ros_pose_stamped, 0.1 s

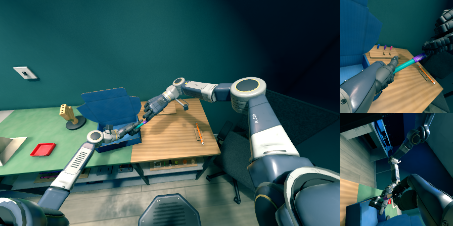R 500 79 1029, 2 70 -72, -81 43 39, 0, tips 14 45 121, 23 51 125, 6 52 124, -10 43 56, -22 41 51. L 481 120 904, -19 -85 -50, -98 18 6, 0, tips 58 -99 78, 23 -46 57, 5 -44 52, -12 -42 47, -28 -40 53. Base. Head -5 48. Camera 113 -6 1484, 66 -6 -74, -9 -100 0
right_pose: {position: {x: 0.4999, y: 0.0789, z: 1.0289}, orientation: {x: -0.421, y: 0.826, z: 0.329, w: 0.181}}
right_gripper: {position: 0.0000}
right_thumb: {thumb_x: 0.0143, thumb_y: 0.0449, thumb_z: 0.1213}
right_index: {index_x: 0.0231, index_y: 0.0514, index_z: 0.1246}
right_middle: {middle_x: 0.0055, middle_y: 0.0520, middle_z: 0.1239}
right_ring: {ring_x: -0.0098, ring_y: 0.0430, ring_z: 0.0555}
right_little: {little_x: -0.0221, little_y: 0.0415, little_z: 0.0507}
left_pose: {position: {x: 0.4806, y: 0.1200, z: 0.9039}, orientation: {x: 0.564, y: -0.656, z: 0.300, w: 0.402}}
left_gripper: {position: 0.0000}
left_thumb: {thumb_x: 0.0576, thumb_y: -0.0987, thumb_z: 0.0785}
left_index: {index_x: 0.0229, index_y: -0.0464, index_z: 0.0568}
left_middle: {middle_x: 0.0052, middle_y: -0.0439, middle_z: 0.0524}
left_ring: {ring_x: -0.0121, ring_y: -0.0419, ring_z: 0.0473}
left_little: {little_x: -0.0283, little_y: -0.0401, little_z: 0.0527}
base: {forward: 0.0000, left: 0.0000, turn_left: 0.000}
head: {pan: -0.088, tilt: 0.837}

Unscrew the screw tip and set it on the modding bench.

right_pose: {position: {x: 0.4987, y: 0.0787, z: 1.0290}, orientation: {x: -0.593, y: 0.715, z: 0.278, w: 0.245}}
right_thumb: {thumb_x: 0.0158, thumb_y: 0.0434, thumb_z: 0.1223}
right_index: {index_x: 0.0229, index_y: 0.0504, index_z: 0.1246}
right_middle: {middle_x: 0.0060, middle_y: 0.0512, middle_z: 0.1238}
right_ring: {ring_x: -0.0099, ring_y: 0.0429, ring_z: 0.0556}
right_little: {little_x: -0.0214, little_y: 0.0416, little_z: 0.0515}
left_pose: {position: {x: 0.4817, y: 0.1216, z: 0.9063}, orientation: {x: 0.564, y: -0.651, z: 0.305, w: 0.406}}
left_thumb: {thumb_x: 0.0547, thumb_y: -0.0994, thumb_z: 0.0777}
left_index: {index_x: 0.0235, index_y: -0.0469, index_z: 0.0555}
left_middle: {middle_x: 0.0050, middle_y: -0.0461, middle_z: 0.0521}
left_ring: {ring_x: -0.0122, ring_y: -0.0432, ring_z: 0.0456}
left_little: {little_x: -0.0283, little_y: -0.0412, little_z: 0.0517}
head: {pan: -0.087, tilt: 0.836}
